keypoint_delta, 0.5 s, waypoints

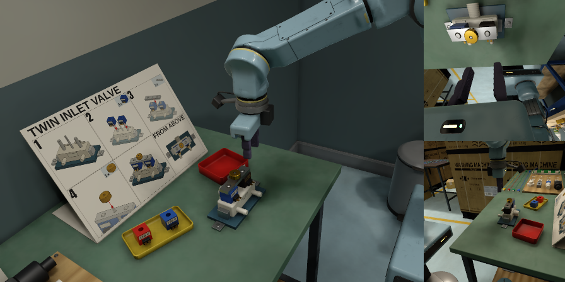R 50 437 666, 0 100 0, 43 0 90, 38. Base. Camera 603, -6 53 84, 99 11 0

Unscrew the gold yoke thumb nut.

R476520489485500511515500491 B500500500
